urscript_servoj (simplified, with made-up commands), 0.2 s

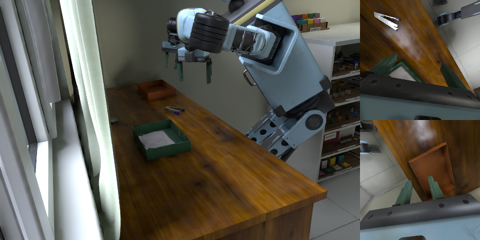R joints 105 49 -62 127 79 -102 -32, 453 -203 151, 20 5 -98, 95 24 21, 40. L joints 144 55 -95 142 108 -88 -29, 326 203 182, 0 0 -100, -90 43 0, 110. Torso joints 332. Base. Camera 310 1362 492, 7 -92 -38, -100 -5 -6
right: servoj([1.8369, 0.8614, -1.0903, 2.2193, 1.3799, -1.7854, -0.5513])
right: rq_move(162)
left: servoj([2.5093, 0.9599, -1.6584, 2.4815, 1.8785, -1.5399, -0.5099])
left: rq_move(1)
set_torso([0.332])
set_base([0.000, 0.000, 0.0000])

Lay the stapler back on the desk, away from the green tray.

halt
